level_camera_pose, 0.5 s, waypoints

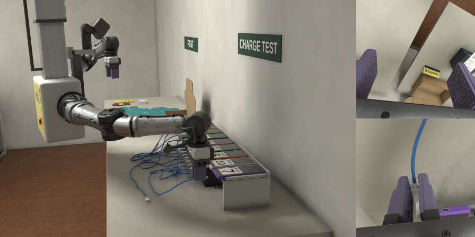R 53 484 1246, 0 100 0, -17 0 99, 12. L -368 265 2226, 0 100 0, -42 0 91, 94. Base. Camera 613, -1 23 97, 100 3 0
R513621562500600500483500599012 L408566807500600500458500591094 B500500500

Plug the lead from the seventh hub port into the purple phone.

R516622569500600500483500599000
